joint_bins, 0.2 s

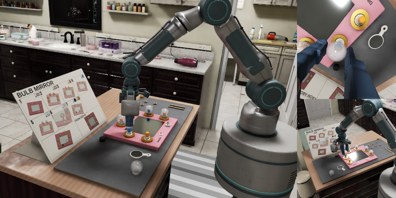R joints -48 35 99 0 46 -2, 413 417 108, 0 0 -100, -76 65 0, 44. Torso joints 200. Base. Camera -321 1061 609, 65 -67 -37, -70 -71 6

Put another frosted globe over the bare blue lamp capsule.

128 131 130 128 123 128 97 128 128 128 128
